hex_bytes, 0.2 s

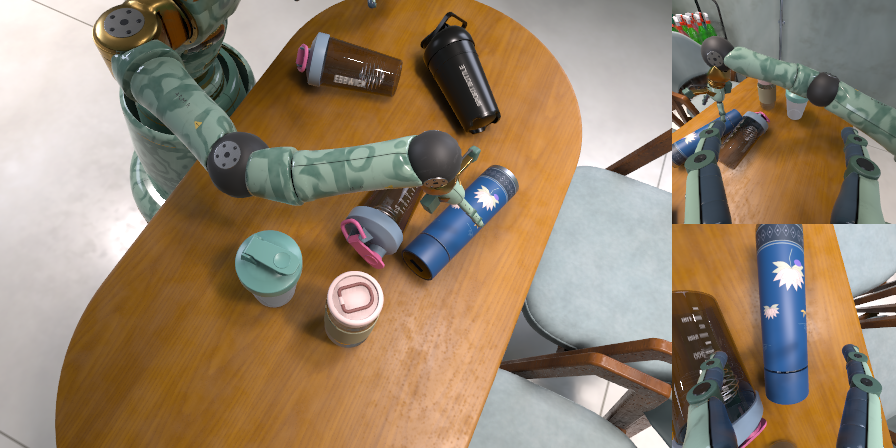R 205 674 338, 38 92 11, 70 -20 -69, 83, tips 0 -49 96, 0 49 97. L 20 484 543, -8 37 -93, -100 1 9, 83, tips 0 50 96, 0 -49 97. Camera 794, 4 91 41, 100 -4 0

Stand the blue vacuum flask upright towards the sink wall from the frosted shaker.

7FD7FE891800800800283800882827800732826800800800800800800000800800800800800800
